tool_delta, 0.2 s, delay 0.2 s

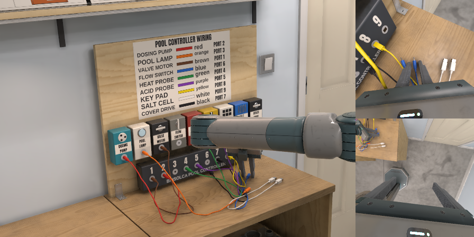R 766 224 1731, 0 100 0, 85 0 53, 128. L 243 766 1737, 15 91 39, 94 0 -35, 26. Base. Camera 783, -2 29 96, 100 5 0

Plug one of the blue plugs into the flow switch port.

R500500500500500500500 L500503498500500501474 B500500500
